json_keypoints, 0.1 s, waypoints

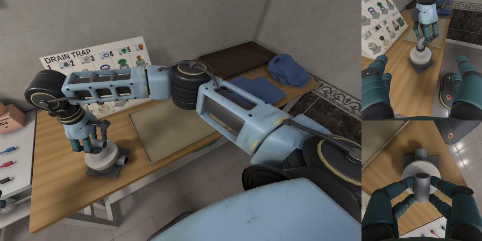R 471 69 958, 0 0 -100, -78 63 1, 20, tips 18 -18 129, 19 19 130, -19 19 130, -19 -18 130. L 429 272 1049, 23 -85 -47, -96 -26 0, 112, tips 19 66 131, 19 -66 131, -19 -66 131, -19 66 131. Base. Head -32 52. Camera 113 -39 1388, 53 -33 -78, -53 -85 0
{"right": {"points": [471.5, 68.5, 1078.4, 486.7, 56.3, 958.3, 455.3, 81.8, 958.5], "thumb": [18.3, -17.8, 129.0], "index": [18.6, 18.8, 129.7], "middle": [-18.6, 18.6, 130.1], "ring": [-18.6, -18.0, 130.1]}, "left": {"points": [400.8, 374.5, 1105.2, 365.2, 255.1, 1048.6, 492.2, 289.8, 1048.7], "thumb": [18.6, 66.1, 131.1], "index": [18.6, -66.1, 131.0], "middle": [-18.6, -66.1, 130.9], "ring": [-18.6, 66.1, 131.0]}, "base": [0.0, 0.0, 0.000], "head": [-0.554, 0.901]}

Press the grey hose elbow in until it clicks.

{"right": {"points": [472.7, 70.3, 1064.2, 482.8, 61.0, 944.2, 462.3, 77.8, 944.1], "thumb": [18.1, 9.7, 114.9], "index": [18.6, -22.9, 101.6], "middle": [-18.6, -23.2, 101.0], "ring": [-18.6, 23.6, 101.0]}, "left": {"points": [402.6, 374.6, 1104.6, 366.9, 255.2, 1048.0, 494.0, 289.9, 1047.8], "middle": [-18.6, -66.2, 130.9], "ring": [-18.6, 66.2, 131.0]}, "base": [-0.1, 0.1, 0.000], "head": [-0.549, 0.901]}
